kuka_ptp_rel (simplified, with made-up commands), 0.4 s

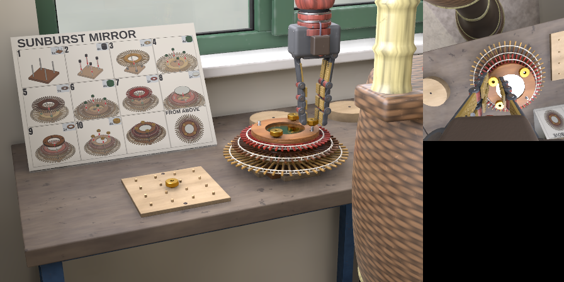R joints -14 9 47 108 0 16 -161, 418 96 119, 0 0 -100, 9 100 0, 23. Torso joints 320. Camera -647 569 474, 92 -23 -33, -25 -97 -3

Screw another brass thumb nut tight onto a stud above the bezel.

PTP_REL {A1 -0.05, A2 0.81, A3 0.49, A4 -0.48, A5 0.01, A6 -0.82, A7 0.04}
GRIP(17.1)
